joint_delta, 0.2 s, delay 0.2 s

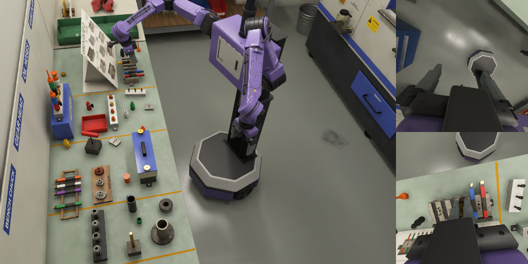R joints 117 74 54 92 -37 -113 -109, 446 -440 102, -24 9 -97, 34 94 0, 11. L joints 161 -14 -43 116 46 -72 -32, 380 430 246, 0 0 -100, 0 -100 0, 94. Torso joints 772. Base. Camera 1070 1024 1351, -39 -51 -76, -83 55 6

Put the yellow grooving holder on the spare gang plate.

R487551484574433555501489 L499500500499500500500500 B500500500
